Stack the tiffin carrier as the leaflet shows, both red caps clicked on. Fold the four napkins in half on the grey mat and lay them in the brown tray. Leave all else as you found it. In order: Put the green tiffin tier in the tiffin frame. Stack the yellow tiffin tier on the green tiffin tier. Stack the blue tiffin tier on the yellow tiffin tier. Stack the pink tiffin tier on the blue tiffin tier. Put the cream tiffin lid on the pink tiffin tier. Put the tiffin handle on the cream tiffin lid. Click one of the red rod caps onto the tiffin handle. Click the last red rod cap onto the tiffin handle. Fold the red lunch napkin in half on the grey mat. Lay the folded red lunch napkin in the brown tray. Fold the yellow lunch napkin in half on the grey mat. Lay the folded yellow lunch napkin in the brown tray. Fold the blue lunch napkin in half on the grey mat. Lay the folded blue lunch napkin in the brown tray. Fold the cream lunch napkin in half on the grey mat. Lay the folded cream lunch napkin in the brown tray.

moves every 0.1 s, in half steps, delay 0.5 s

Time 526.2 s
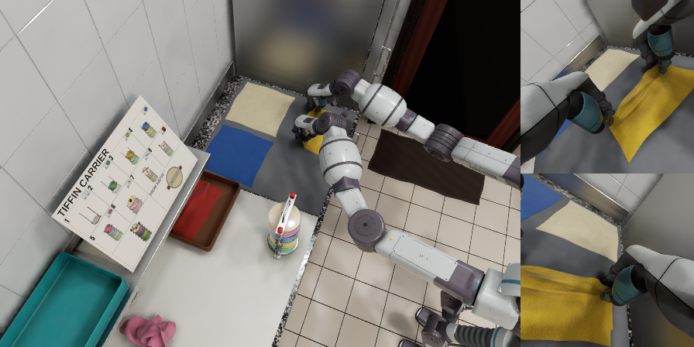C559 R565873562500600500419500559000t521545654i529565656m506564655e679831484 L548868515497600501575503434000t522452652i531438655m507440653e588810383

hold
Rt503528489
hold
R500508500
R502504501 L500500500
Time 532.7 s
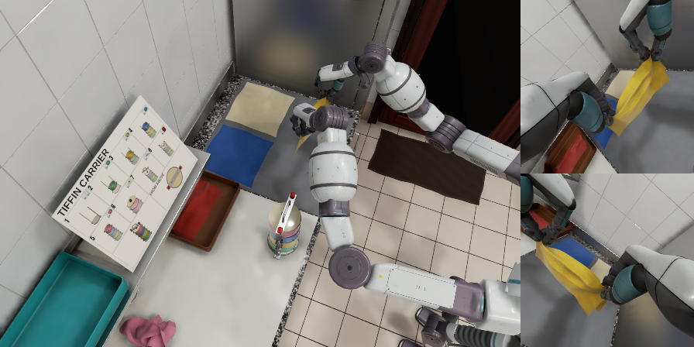C559 R564805522492600504404491528000t521547654i530563655m506561655e678823488 L538807479492600505554508416000t521452652i531438655m507440653e564787344

R487484470500498500500 L481484476
R492492487 L488492487
hold
L500500500
R502500501500498500500 L502500501
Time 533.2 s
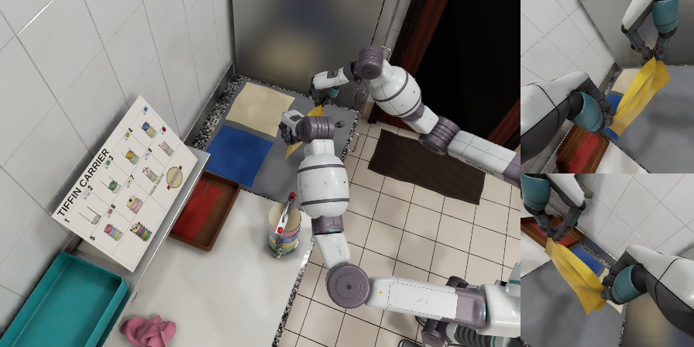C559 R557795504492600505403491523000t521547654i530563655m506561655e669818483 L527798464492600505550508414000t521452652i531438655m507440653e561784332

hold
hold
hold
B501501501
B505506507
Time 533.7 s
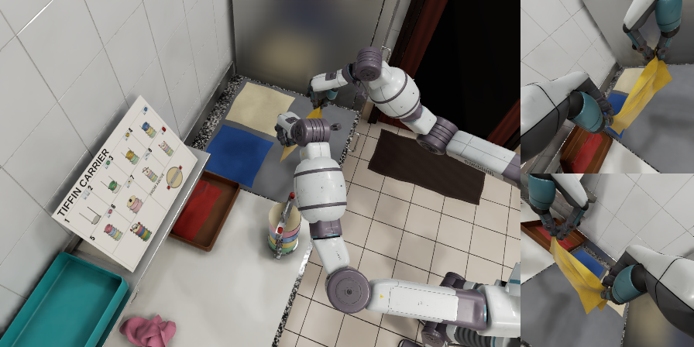C559 R555793500492600505403491522000t521547654i530563655m506561655e667817482 L524796460493600505549508413000t521452652i531438655m507440653e561783329

B511513515
B517521525
B522528533
B526533539
R493502495 B528536541
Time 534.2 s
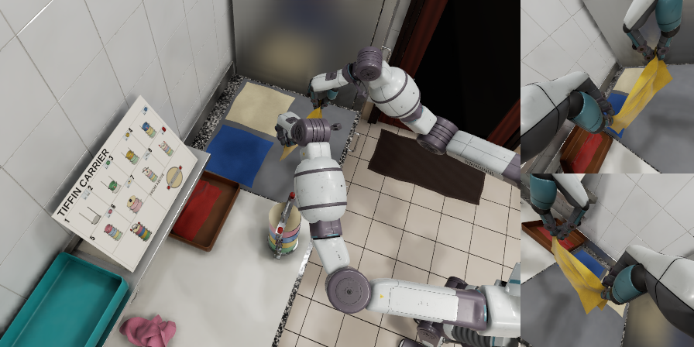C559 R555793500492600505403491521000t521547654i530563655m506561655e667817482 L524796460493600505549508413000t521452652i531438655m507440653e561783329

B528536542
B527534540
B524530536
B520525529
B514518521
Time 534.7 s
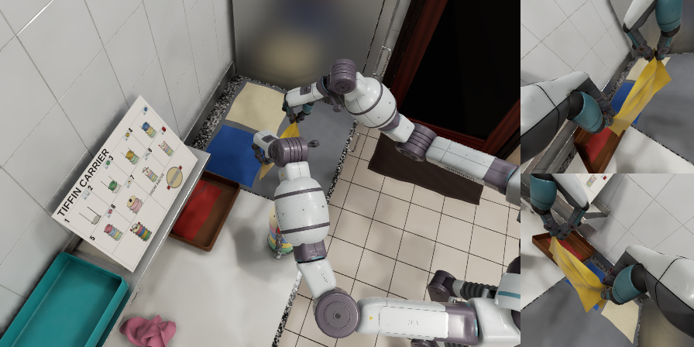C559 R528793481492600504401491512000t521547654i530563655m506561655e642817472 L501796438492600504557508418000t521452652i531438655m507440653e549783311

B508510512
hold
hold
hold
hold
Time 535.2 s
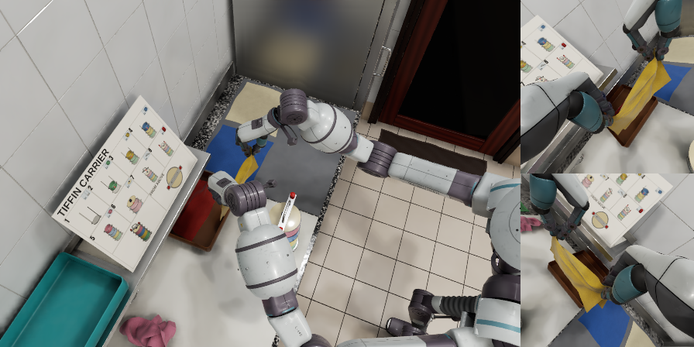C559 R491793447492600504400492499000t521547654i530563655m506561655e605817454 L470796401492600504567508426000t521452652i531438655m507440653e535783282

hold
hold
hold
hold
hold
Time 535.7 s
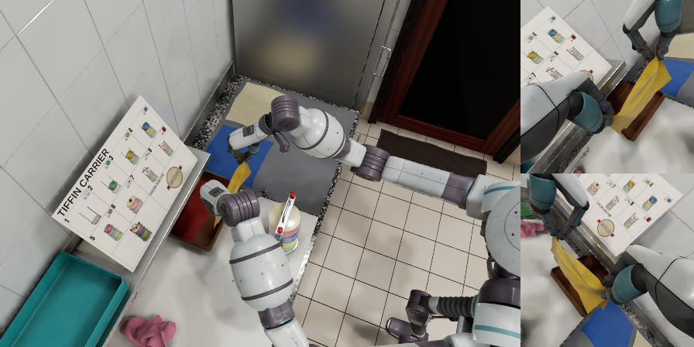C559 R487793442491600503400491497000t521547654i530563655m506561655e600817451 L467795396492600503568508427000t521452652i531438655m507440653e533783277

hold
hold
R500510500 L498510499
R500518500 L500518500
R501534503 L501532503
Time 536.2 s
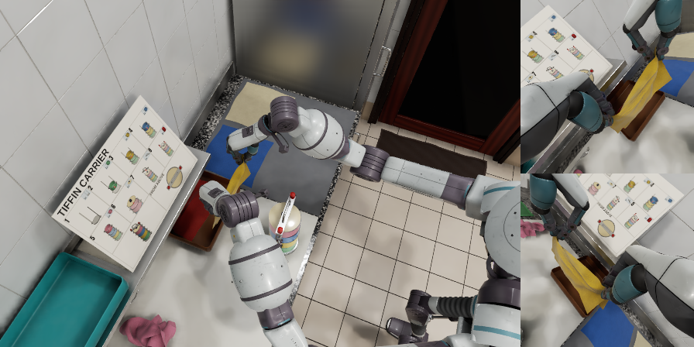C559 R487793442491600503400491497000t521547654i530563655m506561655e600817451 L467796395492600503569508428000t521452652i531438655m507440653e533783277

R501542503499500497500 L502542505501500498500
R502556505 L502556505499502497500
R502560505499502497500 L501562504499502497500
R502564505499502497500 L501562503
R503564503 L503564503499500497500e505526493
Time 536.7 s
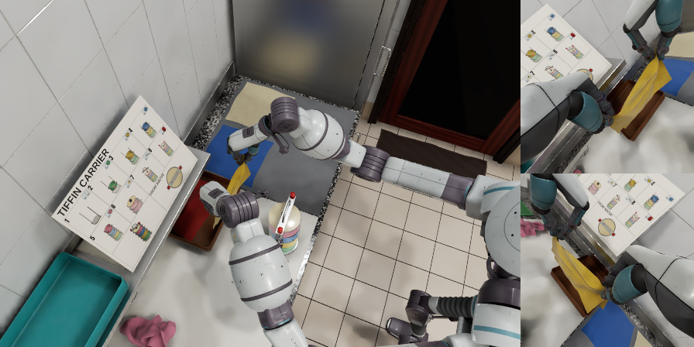C559 R487795442491600503400491497000t521547654i530563655m506561655e601818451 L467797395492600503569508428000t521452652i531438655m507440653e533784277

R503564503499500497500 L503562503e504524495
R503564503 L501564503499500497500e503526497
R501566503499500497500 L501566503e503530497
R499564502 L499564502501500498500e505530498
R500562500501500498500 L499562502501500498500e506530496
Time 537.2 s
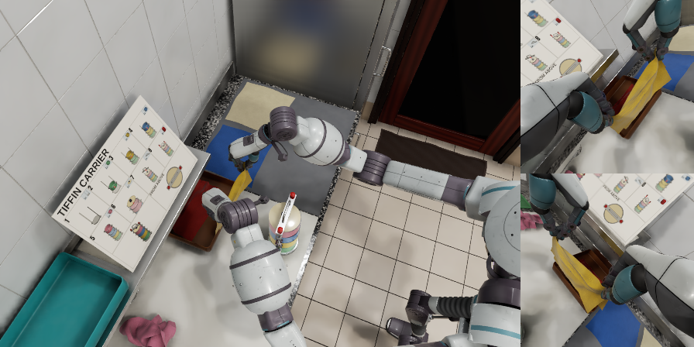C559 R487808443493600502400493498000t521547654i530563655m506561655e604826451 L467811396493600502568506427000t521452652i531438655m507440653e534791276

R500562500 L500562500e505528498
R501566498499500497500 L500566500
R497562501 L497562501500500500500
R492562506501500503500 L490562505500500500500
R481558510502500505500 L481558510502500505500
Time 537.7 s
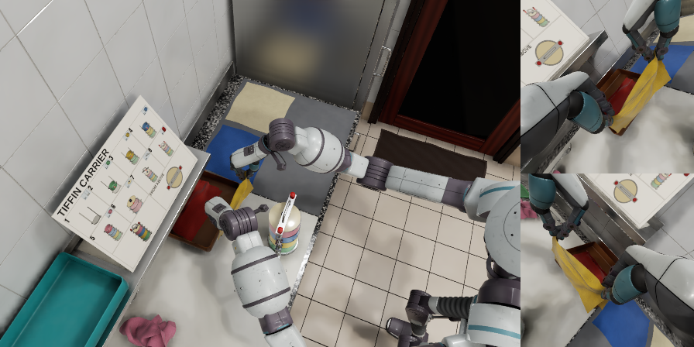C559 R488824443495600502400495498000t521547654i530563655m506561655e609835450 L468827397495600502568504427000t521452652i531438655m507440653e535798275

R467544514504500512500 L467544516506500513500
R456534516507500517500 L457534519508500518500
R450524520510500520500 L450524520510500520500e502514513
R450522522510500520500 L450524522510500520500
R450522522509500522500 L447520524509500522500
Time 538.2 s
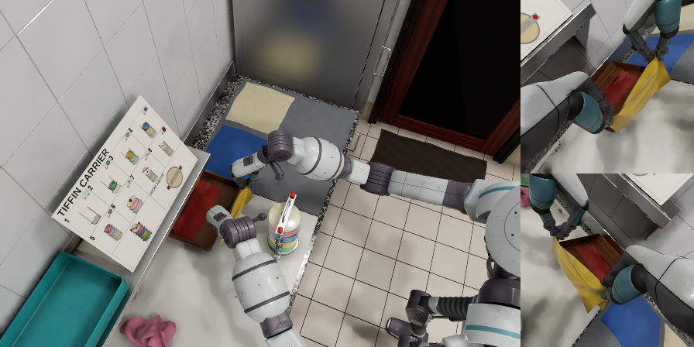C559 R487840444496600502400496498000t521547654i530563655m506561655e614842449 L467843397496600502568504427000t521452652i531438655m507440653e537806275

R450526522511500523500 L449522524509500522500
R450528522510500520500 L450526522508500520500
R450530522507500517500 L450530520507500515500
R450530520505500515500 L450530522507500515500
R452532521505500515500 L450530522507500515500
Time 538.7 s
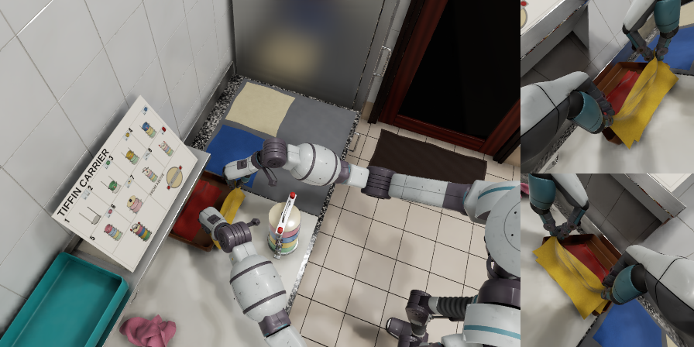C559 R476849448483598507401483498000t521547654i530563655m506561655e614845447 L456852402483598508566517427000t521452652i531438655m507440653e538811279

R452534521506502513500 L451534523506500513500
R453534524505502510500 L450534520505498510500e503506546
R450534520504500508500 L450534522504498508500
R452532521502500507500 L450532520502500505500
R457530521502500505500 L455530520502500505500
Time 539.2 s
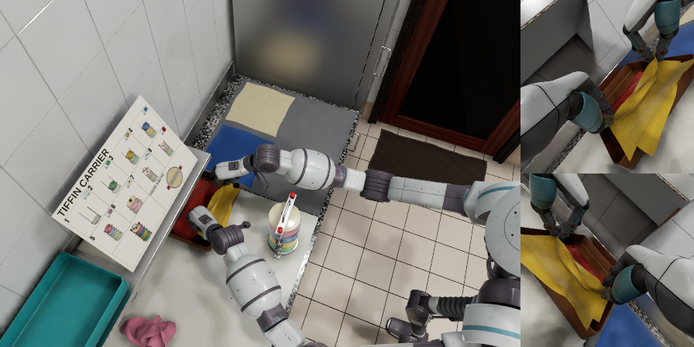C559 R462856454469594513405469496000t521547654i530563655m506561655e612846443 L443858408469594513563531429000t521452652i531438655m507440653e539816286

R462526518502500505500 L460526517
R470518513 L472520513
R480512510 L480512510501500503500
R490506503 L488506504
hold
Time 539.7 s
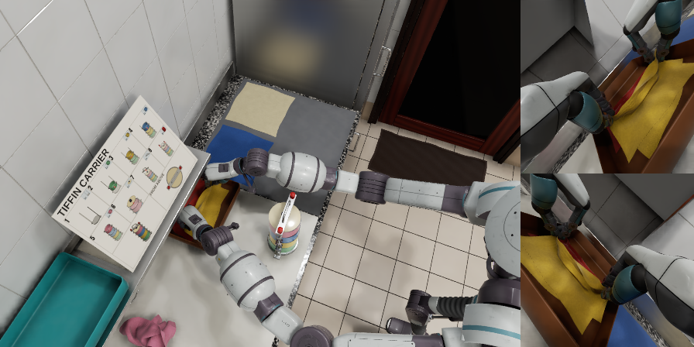C559 R450864460462591516408462495000t521547654i530563655m506561655e606841439 L430867413462591517560538430000t521452652i531438655m507440653e540817299

R500500500
hold
hold
R504492499 L505492498
R510482497 L510482495
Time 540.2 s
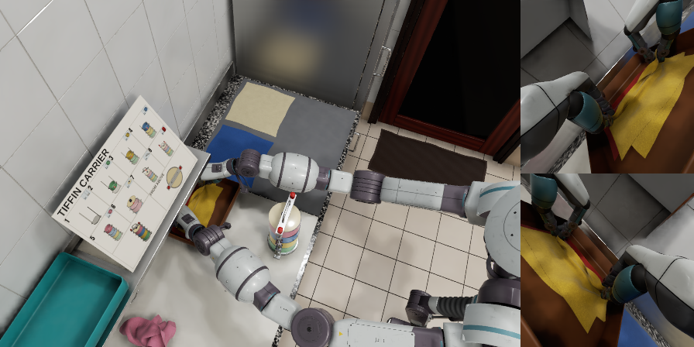C559 R443869463460590517408460495000t521547654i530563655m506561655e600835436 L423872416460590518559540430000t521452652i531438655m507440653e541817310

R515466493 L516468491
R522456487 L525458490
R533452484 L533452484499498497500
R542452483499500497500 L543450481e490490439
R545450482 L545450480499500497500
R546450478498500495500 L548450479498502495500
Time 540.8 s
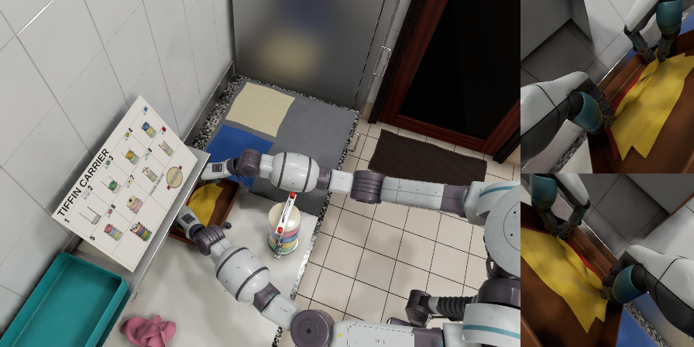C559 R444868462460590517408460495000t521547654i530563655m506561655e601836437 L424870416460590517559540430000t521452652i531438655m507440653e540817308

R548456479496500492500 L550456478496502492500
R546456478496500492500 L548454479496500492500
R548456479495500490500 L548456479496500488500
R548454479494500487500 L550456480495500485500
R548454479493500485500 L550454480495500485500
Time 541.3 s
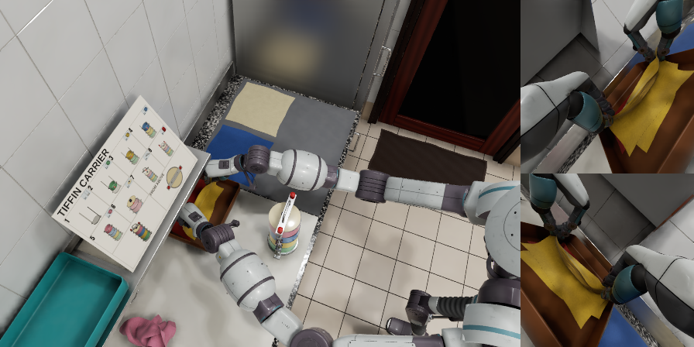C559 R452856459460590517408460495000t521547654i530563655m506561655e608842441 L432858412460590517560539431000t521452652i531438655m507440653e539815294

R547454476493500485500e501484520 L550454480493500485500
R546452478493500483500 L546452478493502483500
R545450482492500482500 L545450480492502482500e492460482
R543448481492498482500 L543450481492500482500e491458488
R538446482492498480500 L540446484492500482500
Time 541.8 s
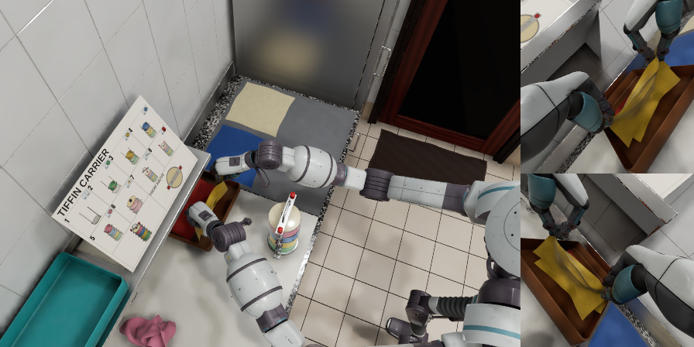C559 R465844453467593515406467497000t521547654i530563655m506561655e613845445 L445847407467593514563532429000t521452652i531438655m507440653e538812282

R534442482492500480500 L537442486492500480500
R529438485492500482500 L530438487492500482500
R523434489494500487500 L523434489494500487500
R517430493 L519432494496502492500
R510428495 L512430496e492460504
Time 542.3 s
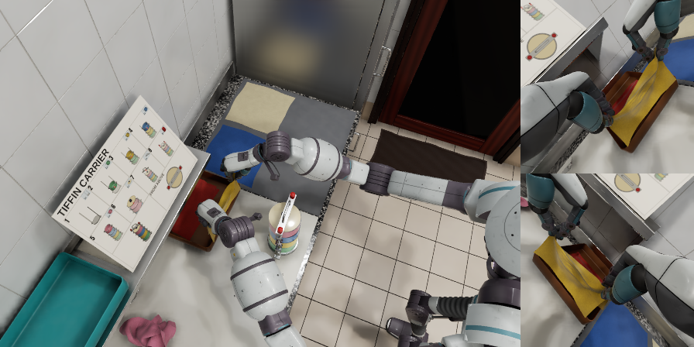C559 R477833448479597509402479498000t521547654i530563655m506561655e613841449 L457835401480598508566520428000t521452652i531438655m507440653e536804276

R506428496499500497500 L507428498
R503428499 L503428499
R503430499 L503430499
R503438499 L503436499
R503444499 L503446499
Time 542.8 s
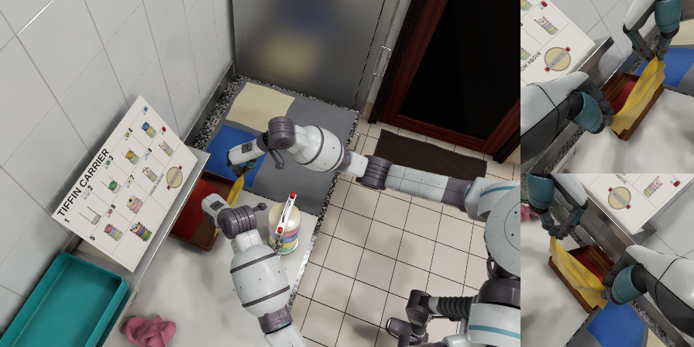C559 R485817445491599504400491499000t521547654i530563655m506561655e607831451 L465820398491600504568509427000t521452652i531438655m507440653e535796276

R500458500 L500456500
R500470500 L500472500
R500486500 L500486500
hold
hold
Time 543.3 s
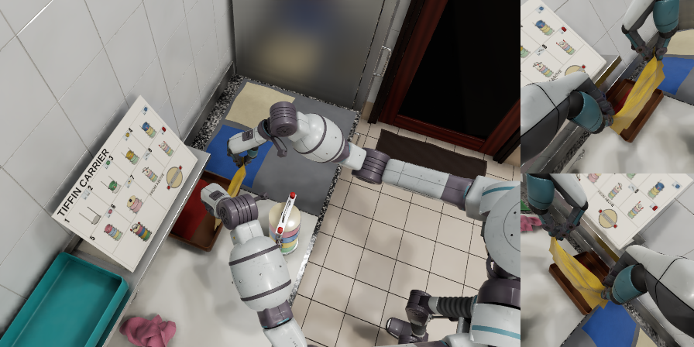C559 R486800444492600503400492499000t521547654i530563655m506561655e602821451 L466803398492600503567508427000t521452652i531438655m507440653e533787278

hold
hold
hold
hold
hold
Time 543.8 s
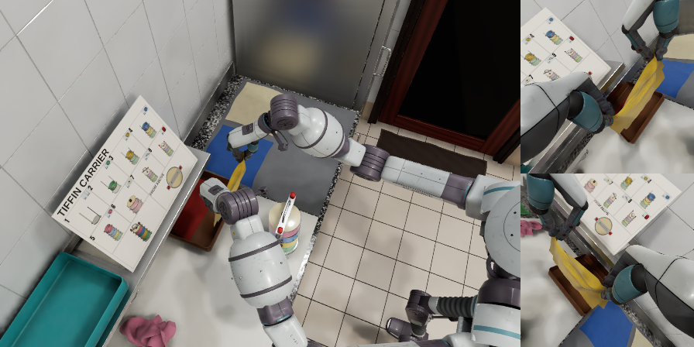C559 R487793444492600503400492499000t521547654i530563655m506561655e600817451 L467796398492600503568508427000t521452652i531438655m507440653e533784279

hold
hold
hold
B500499500
B499496500
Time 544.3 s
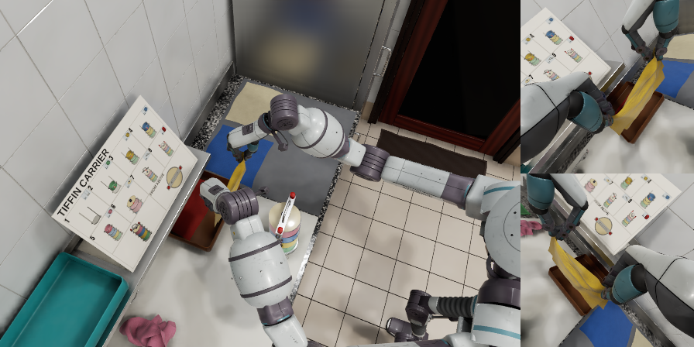C559 R487793444492600503400492499000t521547654i530563655m506561655e600817451 L467796398492600503568508427000t521452652i531438655m507440653e533784279

B498491500
B497486500
B496482500
B496478499
B495474499
B494471499
B493468500
B493466499
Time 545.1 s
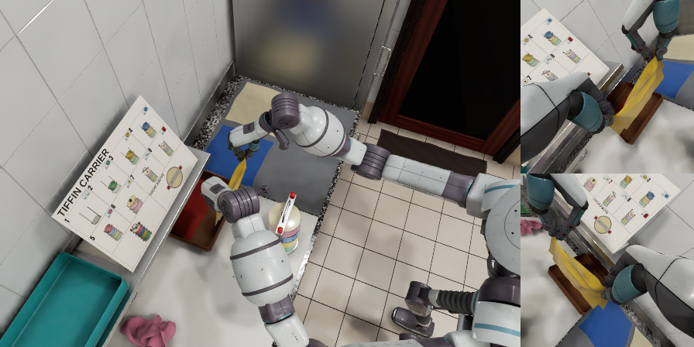C559 R488793446492600504400492499000t521547654i530563655m506561655e602817454 L468796400492600504568508427000t521452652i531438655m507440653e535784282

B493463499
B493462499
B492460500
B492459499
B492459499
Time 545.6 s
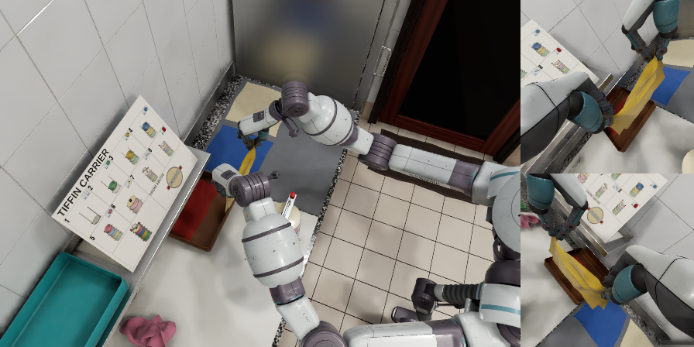C559 R496793458492600504400492499000t521547654i530563655m506561655e610817465 L476796412492600503567508427000t521452652i531438655m507440653e542784293

B492459499
B491460499
B492461499
B492462499
B493464500
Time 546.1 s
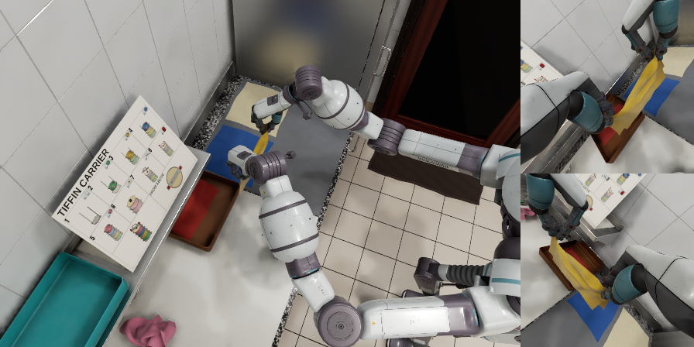C559 R507793475492600503400492499000t521547654i530563655m506561655e621817482 L487796429492600503567508426000t521452652i531438655m507440653e553784310

B493467500
B494470500
B495473499
B496477499
B496481499
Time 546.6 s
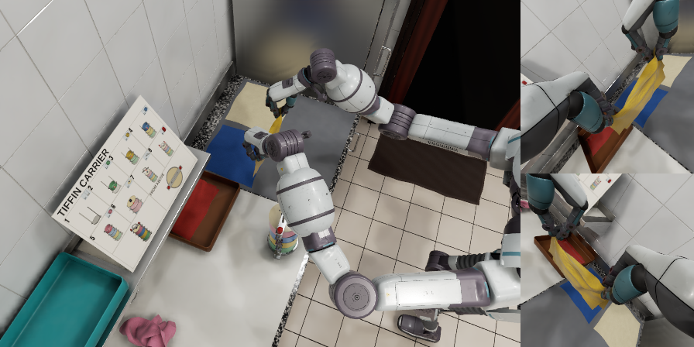C559 R520793493492600503400492500000t521547654i530563655m506561655e633817499 L500796447492600503567508426000t521452652i531438655m507440653e565784328

B497484500
B498488500
B499493500
hold
hold
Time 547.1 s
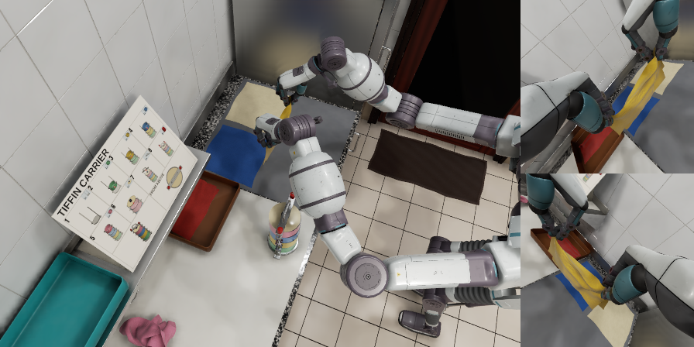C559 R529793506492600503400492500000t521547654i530563655m506561655e642817512 L508796460492600503567508426000t521452652i531438655m507440653e573784341

hold
hold
hold
hold
hold
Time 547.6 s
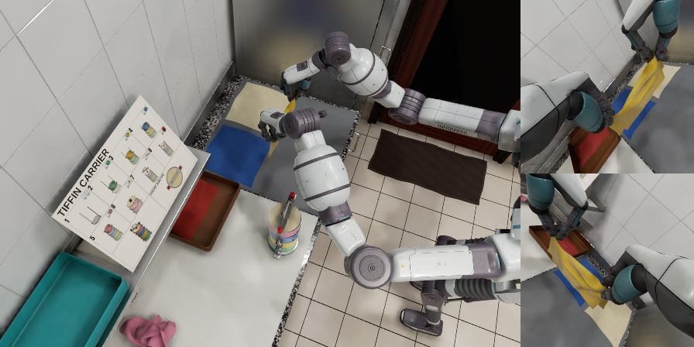C559 R532793510492600503400492500000t521547654i530563655m506561655e645817516 L511796464492600503567508426000t521452652i531438655m507440653e576784345

hold
hold
hold
hold
R508506503 L508506503
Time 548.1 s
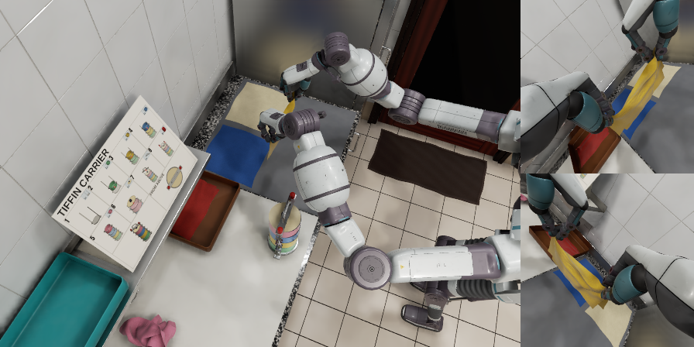C559 R531793510492600503400492500000t521547654i530563655m506561655e645817516 L511796464492600503567508426000t521452652i531438655m507440653e576784345

R517512506500502500500 L518512504500498500500
R529520508500504500500 L529522508500496500500
R538526512500504500500 L536526511500494500500
R546534514498504499500 L547534512500494500500
R552538516498506499500 L552538514500494500500
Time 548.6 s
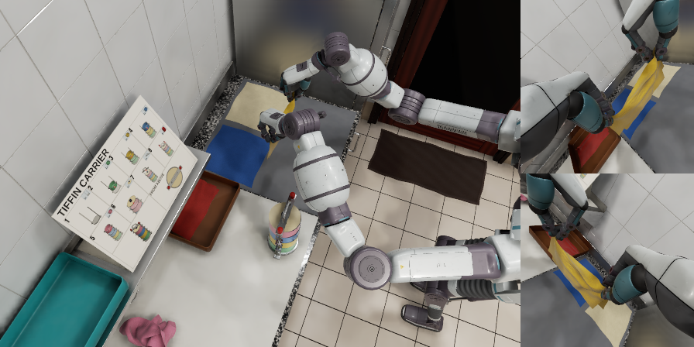C559 R531793510492600504400492500000t521547654i530563655m506561655e645817516 L511796464492600504567508426000t521452652i531438655m507440653e576784345

R553540517498506499500 L554540515501494498500
R554540515500506500500 L554540515501492498500
R553540517500506500500 L554540515501492498500
R554540515499506497500 L556540516500494500500e503516499
R556540516499506497500 L556540516500494500500
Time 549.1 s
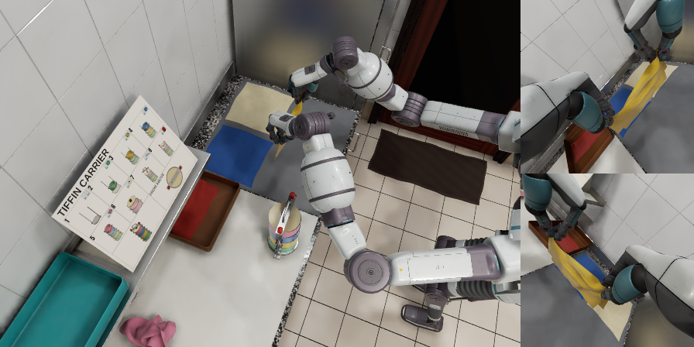C559 R540799513492600503400492503000t521547654i530563655m506561655e651824519 L520802466492600503570508429000t521452652i531438655m507440653e577787343

R554540515498506499500 L556540516500492500500
R552544516500506500500 L553542517501492498500
R549544518498506499500 L552544516501492498500
R549548518499506497500 L548548515499492497500
R547550517499506497500 L546550514498492499500
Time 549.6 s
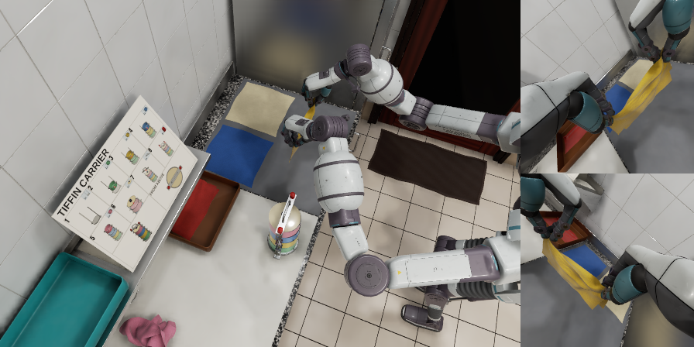C559 R554809517492600503401491509000t521547654i530563655m506561655e663836524 L534812470492600504574509433000t521452652i531438655m507440653e577793342

R543552515499506497500 L543552515498494499500e502524511
R539554516499506497500 L541554517501494498500e504524512
R535558515499506497500 L536556517501494498500e506528513
R533558516501506498500 L533558516501494498500e507530515
R531562515501506498500 L531564515498494499500
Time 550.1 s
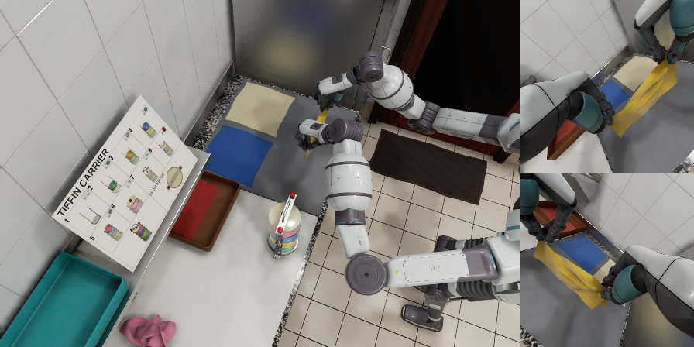C559 R567821521492600503401491514000t521547654i530563655m506561655e676847527 L547823474492600503579508439000t521452652i531438655m507440653e578800344

R526560516498506499500 L524560515498494499500
R507560517498504499500 L508558520499496497500
R486558521499504497500 L484558522
R465554521499502496500 L465554521499498496500e505518517
R454550522 L454550522e502512518
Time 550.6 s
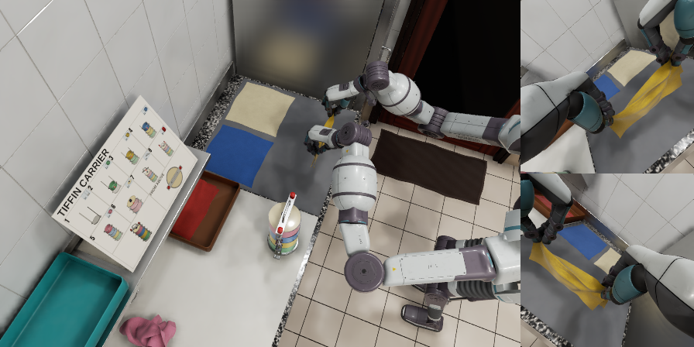C559 R576835525493600503402493520000t521547654i530563655m506561655e689856528 L557838479493600503582507443000t521452652i531438655m507440653e579806347

R450546520499500497500 L450544522e504510518
R453546519499500497500 L452546521499500497500e505514521
R452544521499500497500 L452544521e505512523
R452548521 L454548522499500497500
R450546520499500497500 L450546520501500498500
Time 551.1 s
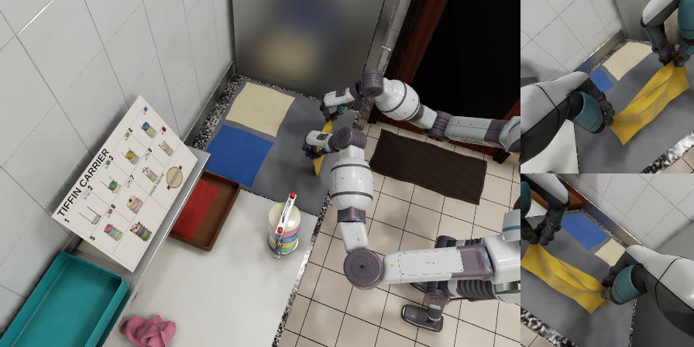C559 R574849530495600502403495523000t521547654i530563655m506561655e696862526 L555852483496600502584505445000t521452652i531438655m507440653e581814352

R453544519 L452544521501500498500
R457540519 L457542519501500498500
R464538517500500500500 L462536516
R473526511 L472526513500500500500
R478516507500500500500 L480518508
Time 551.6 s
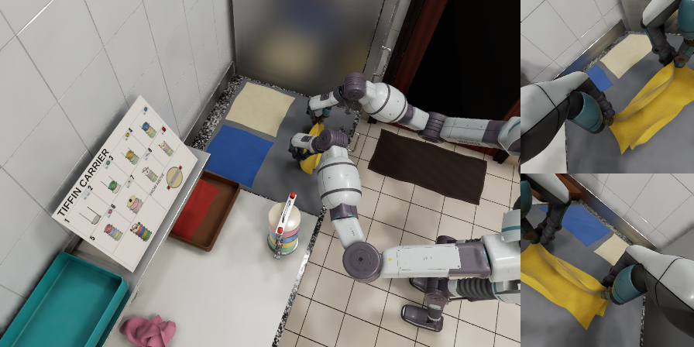C559 R562861535498600501403498523000t521547654i530563655m506561655e690861524 L542864489498600500584502445000t521452652i531438655m507440653e582817359

R490510505 L490510505500500500500
hold
hold
hold
Rt503524491i499485494m500495496
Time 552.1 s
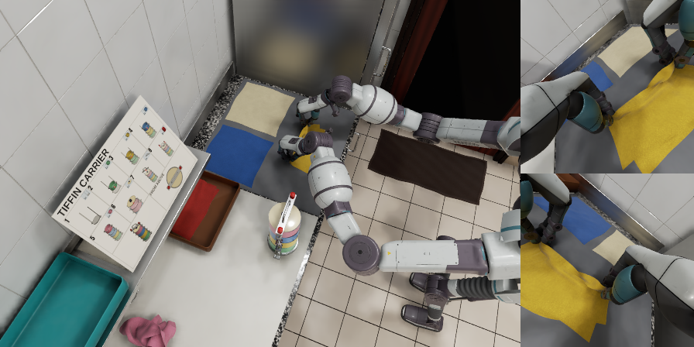C559 R553870539500600500403500522000t521547654i530563655m506561655e683859521 L533873493500600500584500445000t521452652i531438655m507440653e584820366

Rt502508496i500500499m499507499
Rt501490499i500516501m499521502
Rt500483500i499517500m500518500
Rt501479500i499522500m500516500
Rt500488500i499513499m501508499
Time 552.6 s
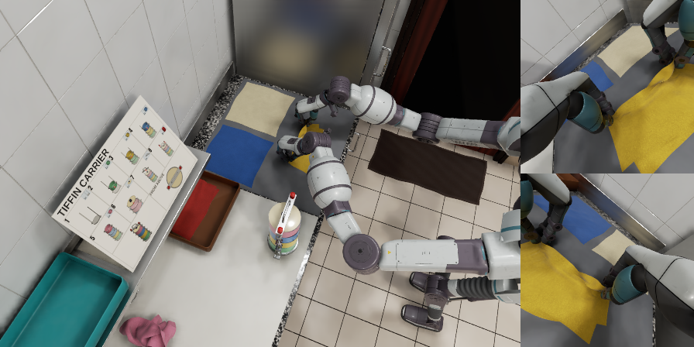C559 R552871539500600500403500522000t521547654i530563655m506561655e682858521 L532874493500600500584500445000t521452652i531438655m507440653e584820367

Rt500496500i500506499m500505500
Rt500501500
hold
Rt500501500
hold
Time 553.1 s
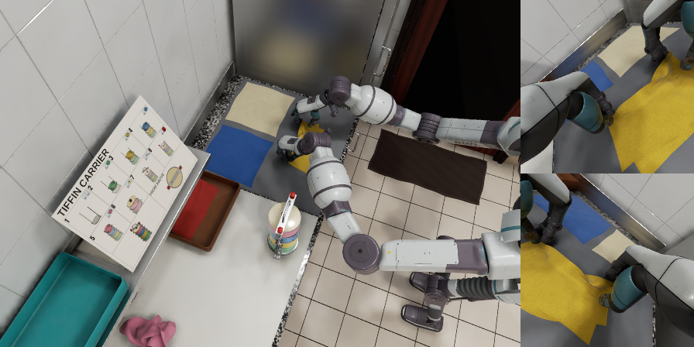C559 R552871539500600500403500523031t521531653i530583655m506582654e682858521 L532874493500600500584500445000t521452652i531438655m507440653e584820367

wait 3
R498500499
R497500501501500503500 L497500501
R496500501 L495500502502498501500e499494502
R493502502502502505500 L492500504501496503500
R490500503504500508500 L490500505501496503500
R488504504504500508500 L489502507501498503500
R484500509504500508500 L489502507502496505500
R480498508504498508500 L489500507502496505500
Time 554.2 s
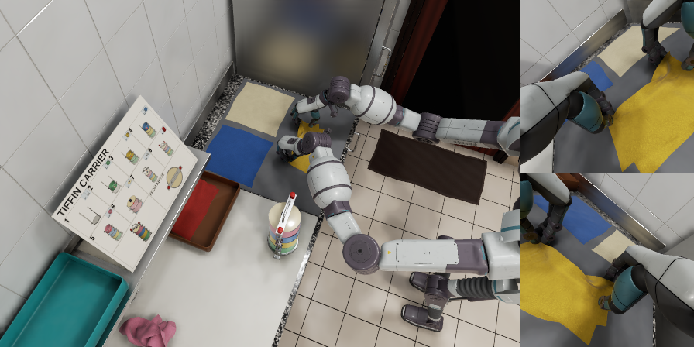C559 R552871539499600500403499522035t522530653i530586654m506586654e682858521 L532874493500600500584500445000t521452652i531438655m507440653e584820367

R478498507504496508500 L488502504502496505500
R477496505504496508500 L487500506501496503500
R479498505502498505500 L489502507501496503500
R481500506502498505500 L491502507501496503500
R485500505502498505500 L492502504
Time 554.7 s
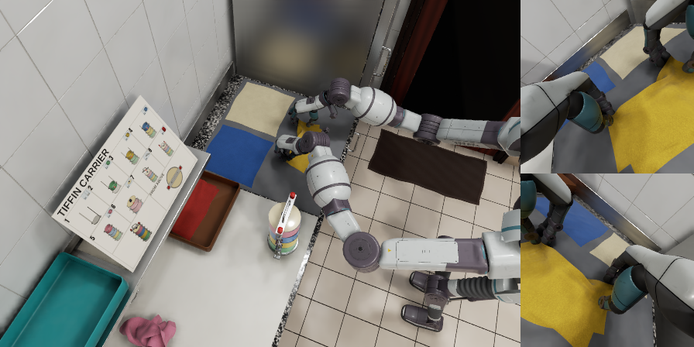C559 R549871541494600503403494523035t522530653i530586654m506586654e683859520 L530874495497600501585503448000t521452652i531438655m507440653e584819368

R490500505 L495502502501498503500
R495498502501500503500 L496500501
hold
R498500499
hold
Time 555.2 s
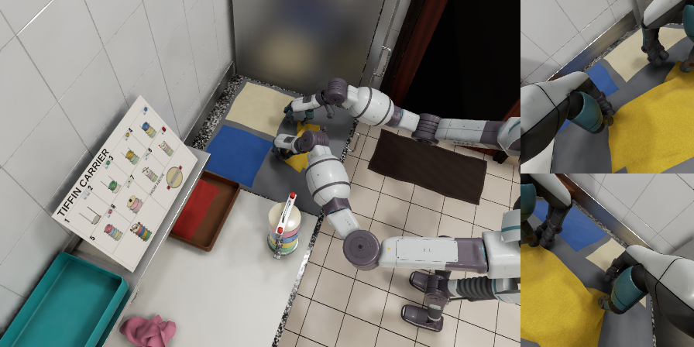C559 R543871542489599505403488520035t522530653i530586654m506586654e681858519 L527874496495600502587506451000t521452652i531438655m507440653e585820370

hold
Rt500498500i500502500m500502500 Lt502480493
Rt500494500i500505500m500506500 Lt501490496i498505497m499496500
Rt500493500i500507500m500507500 Lt500510500i499482502m499486501
Lt500524501i499470501m499471502
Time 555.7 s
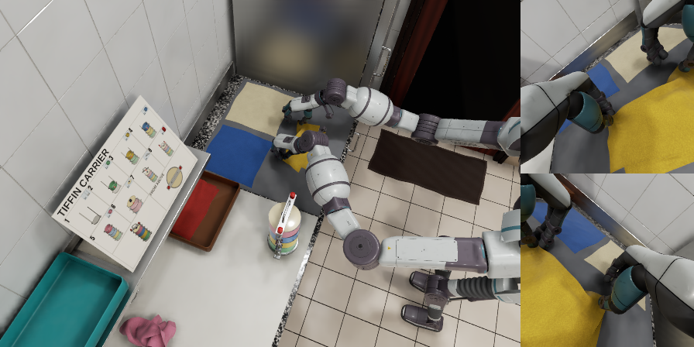C559 R541870543487599506403486519035t522530653i530586654m506586654e680858519 L526874496494600503587507451000t521452652i531438655m507440653e585820371

Rt500497500 Lt501528502i499473500m500476501
Lt500519501i499483498m500483500
Lt500507500i500494499m500491500
hold
hold
hold
